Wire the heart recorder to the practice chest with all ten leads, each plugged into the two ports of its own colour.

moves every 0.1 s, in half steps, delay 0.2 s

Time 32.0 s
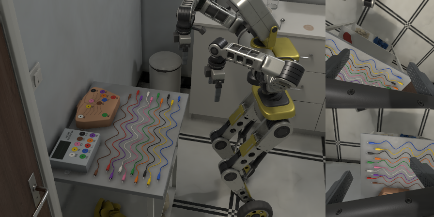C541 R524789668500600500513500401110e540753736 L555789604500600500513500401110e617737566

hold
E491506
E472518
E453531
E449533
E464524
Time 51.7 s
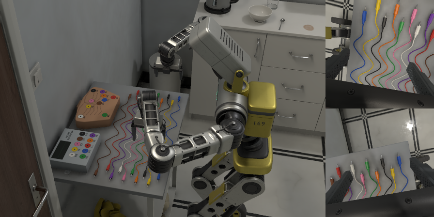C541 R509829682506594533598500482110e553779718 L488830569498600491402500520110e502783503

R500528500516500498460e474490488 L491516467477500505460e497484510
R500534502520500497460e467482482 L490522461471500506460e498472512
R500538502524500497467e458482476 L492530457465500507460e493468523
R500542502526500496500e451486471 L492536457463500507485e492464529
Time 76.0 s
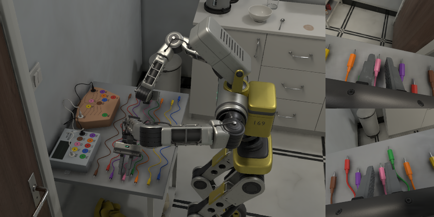C541 R488855677514564576598500481021e516781684 L462856545485564425402500520021e493782529

R500512500 L500512500
R500504500
L500506500
hold
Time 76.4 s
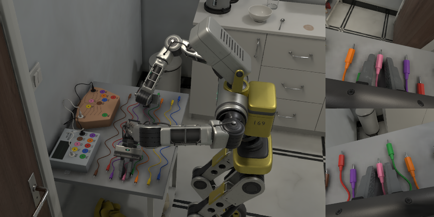C541 R488860677514564575598500481020e515784684 L462860545485564425402500520021e492784531

R500504500500500500479 L500506500502500500479
hold
hold
hold
R498502500498500500500 L498504500
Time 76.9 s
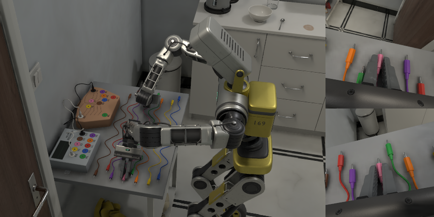C541 R488860677515564575598500481011e515785683 L463860545485564425402500520010e492784531

R498492500495502505500 L498494500506498501500
R496476501489506510500e513474520 L498478500513494504500
R496454499484510514500e520462529 L498458500519488507500
R492440497480514517500e527456535 L496444503525484509500
R485434496478516519500 L491440507528484510500
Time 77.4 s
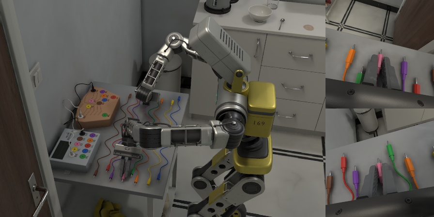C541 R488857677514569571597504478011e516782686 L462857545485568428401497517010e493782528

R477434493477516519500 L486438512530484512500
R469436492475516520500 L480438515530482512500
R462440491477516521500 L476440518530482512500
R456444488477516521500 L471446522530482512500
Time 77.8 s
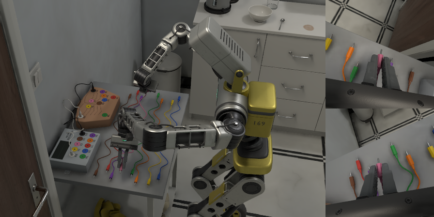C541 R484843675510582557593512465011e523773693 L460844547487581443401486503010e496775519

R450448487477516521500 L465448525530482512500
R445456486475516522500 L462454528530482510500e507484493
R441462486475516522500 L458458530530482512500e504486499
R438468487477516521500 L454464533530482512500e501492504
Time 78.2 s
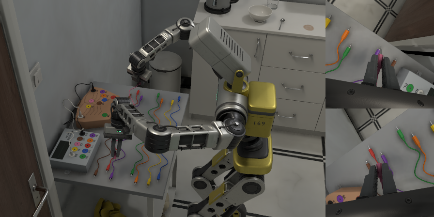C541 R474831673502591540585519451011e526769697 L453832552486591461403479485010e499771513

R433472485477514521500 L450470535530484512500
R431480482477514521500 L449476538530484512500
R431484482475516522500e488504488 L447482538530482512500
R429490484475516522500e488508488 L447490538530482512500
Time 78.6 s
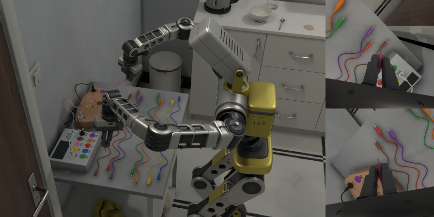C541 R460824670491597523575522438011e526769696 L443825559482596480408477468010e499769514

R429494484477516521500e488510486 L445494540530482512500
R429502482477516521500 L445500540530482512500
R429506482477516523500 L445506540530482514500
R429512484475516524500 L447514538530482514500
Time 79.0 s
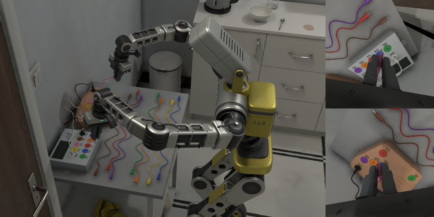C541 R445822666478597508564520426011e523770692 L431823568476597499416478450010e497771518

R431516484475516522500 L447520538530484512500
R433526483477516521500 L451528537530484512500
R437534485477516521500 L454534535532482514500
R443542486475516524500 L460542530532482514500e497532496
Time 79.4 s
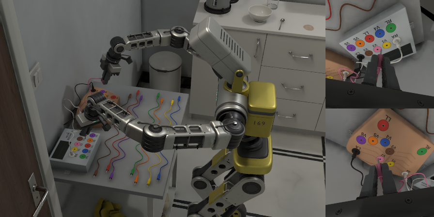C541 R429825662463593494551515415011e519776689 L420826576466593517425484436010e495777521

R450548487477516523500 L465548523530482512500
R462550491478514519500 L474548518526484510500
R475546493482512517500e501534506 L482544513523488509500
R485536496486508512500e505520507 L489534508517490508500
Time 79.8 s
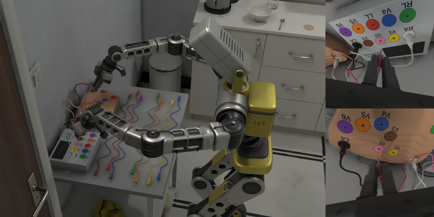C541 R418835659447583484539506408011e517785687 L411835582455583531436494423010e494784522

R493526497491506507500e507518507 L495524505511494505500
R498514500495504505500e503508506 L498512502506498501500
R500506500e503506504
L500498500
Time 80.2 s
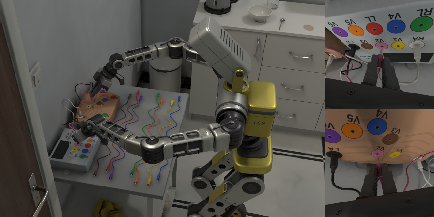C541 R415842658440577479533500405011e517791688 L409842584449577537441500419010e494790520

hold
hold
R500504500 L500502500
R500510498 L500506500
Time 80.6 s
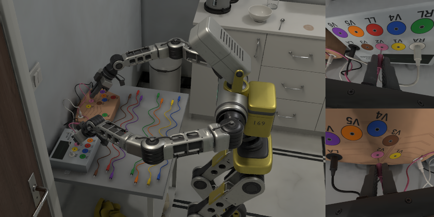C541 R415842658439576479532500405011e518792688 L409842584449577538441501419010e494791520

R500514498 L500510500
R500512500 L500512500
R500512502 L500512500
R500514500 L500514500
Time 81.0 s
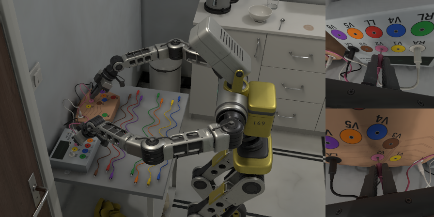C541 R415844658439576479532500405011e517793688 L409844584449577538441501419010e494792520

R500512500
hold
hold
R500520500501500496500 L502522498498500498500
R502530500503500493500 L502532498495500497500
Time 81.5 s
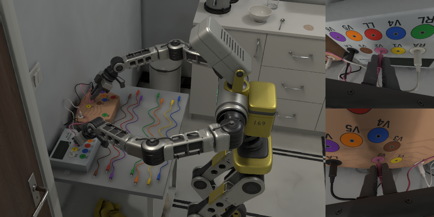C541 R415845658438576479532500405011e517793688 L409845584448577538441501419010e494792520

R504538501503500493500 L504540497495500493500
R504542501503498492500 L503542495495500491500
R504542501 L503544495
R504540501 L503540495
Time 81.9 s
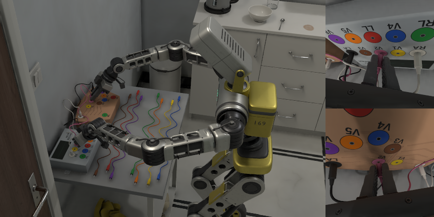C541 R415846658438576480532501405011e517794687 L409846584448577538441500419010e494793520

R504526501501500494500 L504524497495500495500
R502510500501500496500 L502510498497500496500
R500502500500500498500 L500502500
R500496500 L500496500500500498500
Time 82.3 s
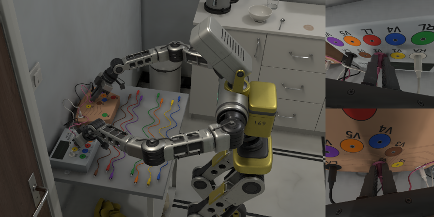C541 R415847658439576479533501406011e517795687 L409847584448577538441500419010e494794520

hold
R500494498 L500494500
hold
hold
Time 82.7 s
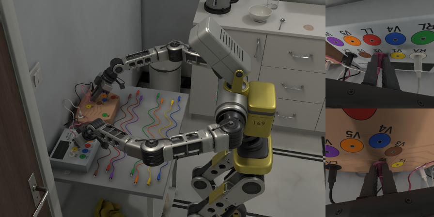C541 R415847658440577479533500406011e517795688 L409847584449577538441501419010e494794520

R500494500500500502510 L500494500500500502510
hold
hold
hold
R502496502502498498500 L502498498496502499500
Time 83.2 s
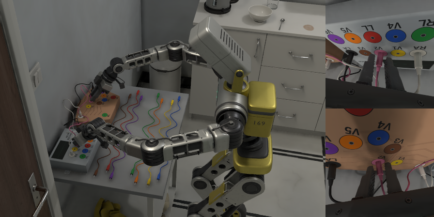C541 R415846658439576479533501406021e517794688 L409846584448577538441500419020e494793520

R508480503507496493500e498478498 L507482495492504497500
R519460505512492488500e500462502 L515462490485508494500e498466500
R533446505518488485500e503454506 L524450482479512491500
R546440510522486483500e506450511 L533442479474516490500
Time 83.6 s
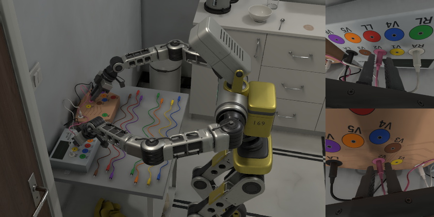C541 R415845659441578480534502406021e517792688 L409844583450579536440498420020e494792520

R558444512523486479500e512450514 L545444473470518488500
R568450512523484479500e515450518 L552448468470518488500
R574458512525484478500 L560456465470516488500
R580466511525484476500 L564466465470516488500
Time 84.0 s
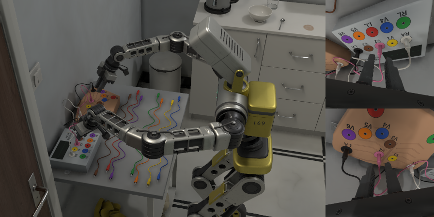C541 R425832660453587488544511411021e519782690 L417833579459588526431489428020e495782519

R582472511525484476500 L565472462468518488500
R584480510525484478500 L569478462468518486500
R586486510523484479500 L571482462470518486500
R587490512523484477500e522472515 L571488462470518488500e516472482
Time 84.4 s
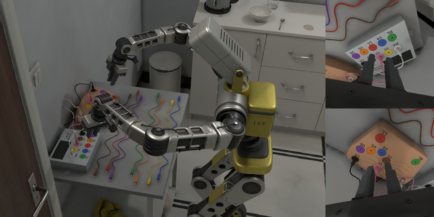C541 R441824663469595500557519420021e524773695 L430825571469595509421480442020e498774514

R586494510525484476500 L571494462470518488500e516472482
R588500510525484478500 L573500461470518486500
R588504510525484478500 L571504462470518486500
R586510510525484476500 L571510462468516488500
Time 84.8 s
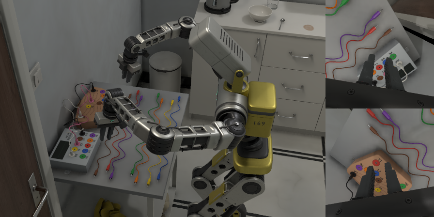C541 R460822665483597515569522431021e529767698 L446821563478597491412476458020e501768510

R586514510525484476500 L571512462468516488500
R586518510523484477500 L569518462470518488500
R584522508523484477500e507494503 L568524464470518486500e505494493
R582528509525486478500 L566532464470516486500e502496500
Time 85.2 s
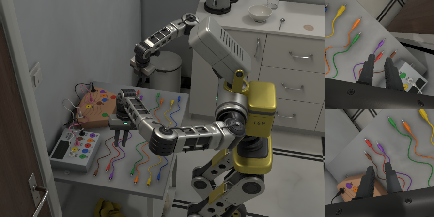C541 R479823668496595532580522445021e532766701 L461823554484594471406477475020e503766506

R580534509525486478500 L564536467470516488500
R576542507525484478500e490490485 L560544469470518488500e494502513
R570548506525484478500e481490477 L555552472470518488500e488494526
R562556507523484479500e470510474 L547558475470518488500e481504535
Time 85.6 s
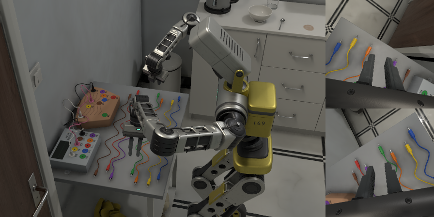C541 R497829670506587549589518458021e533765702 L476829547487587452402482493020e504766506

R553568507523484477500 L540566480470516488500e473522540
R541568504523486479500 L530568484472516488500
R527564502520488483500 L519562489474514490500
R514554502514490486500 L509550495481512493500
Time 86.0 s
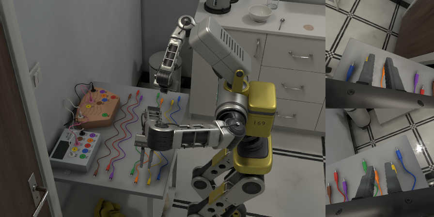C541 R511841671512575565596509472021e526767696 L486842541487575435401491509020e500768513

R504540501510492488500 L504536499487508494500
R500524500507496493500 L502522500491504495500
R500510498 L500510500
hold
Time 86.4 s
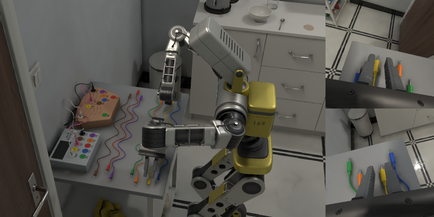C541 R514853672514565575598501481021e519776689 L489853540485565426402499519020e495775521

hold
hold
R500516500 L500516502
R500532500498498500500 L500532502500500502500
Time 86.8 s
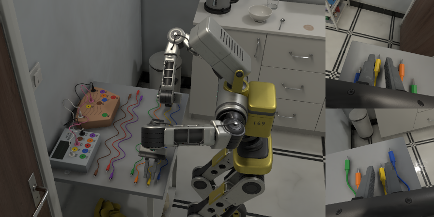C541 R514854672515564575598500481021e518777688 L489854540485564425402501520020e495777523

R500534500 L498534500
R500526500 L500524500
L500512500
R500504498 L500504500502500500500
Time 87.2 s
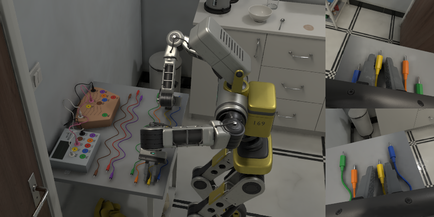C541 R514860672514564575598500482021e517780687 L489860540485564425402500520020e494780524

hold
hold
R500504500498500500480 L500504500502500500480
hold
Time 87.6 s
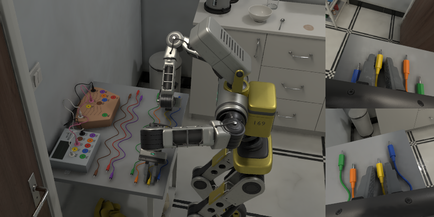C541 R515860672514564576598500482020e517781686 L489860540485564425402500520020e494781524

hold
hold
R498496500496502503500 L498496500504498501500
R498480498493504507500 L498482500509494505500
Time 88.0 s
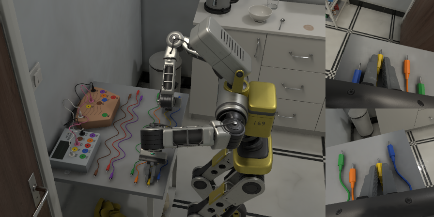C541 R515860672514564575598500482011e517781686 L489860540485564425402500519011e494781524

R493456497488508512500e524458529 L496460503515488508500
R487436496482512517500e536444537 L493442505522484511500
R475426495478514517500 L483432506526482512500
R462424491477516519500 L473430510528482514500
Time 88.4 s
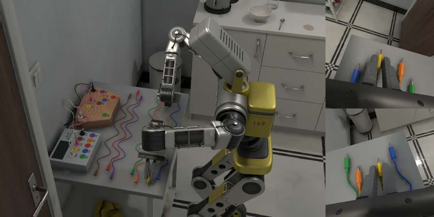C541 R514854671513570570597505478011e519777690 L488855540486570430401494513011e495777520

R450430489477516521500 L466432515528480514500
R439436486477516521500 L458436520528480514500e526466468
R433444485477516519500 L449444523528480514500e521472477
R427452484477516519500 L443450524528480514500
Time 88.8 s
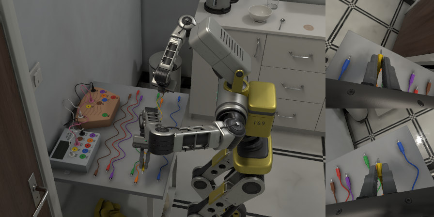C541 R505838669508583555593514465011e529767698 L482840543488582444402483496011e501768509

R421460481477516521500 L439456527528480514500
R419466481475516522500 L433462528530480514500
R417472482475516522500e495496493 L432470530531480516500
R415478482477516521500e490498489 L430474530529480516500
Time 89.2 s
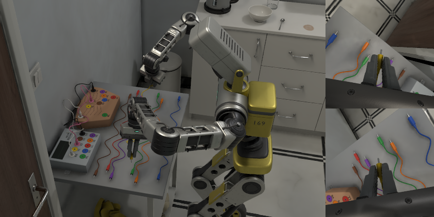C541 R488828665501592539585520450011e532764700 L470829549486591461406475477011e505764505

R414482480477516523500e486504488 L428478532529480516500
R412486480475516524500e484510488 L428484532530480514500
R412490480475516522500e482512484 L428490532530482514500
R412494480477516521500 L426496533529482516500
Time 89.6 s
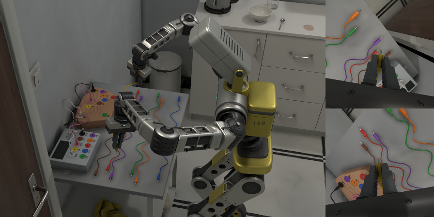C541 R470823661489597522574522437011e529764698 L454824555480596479414473457011e504765506

R410500480477516521500 L426498533529480516500
R410504480475516522500 L426502533531480516500e486514518
R412508480475516524500 L426508533531480516500
R412512480475516524500 L428514532529480516500
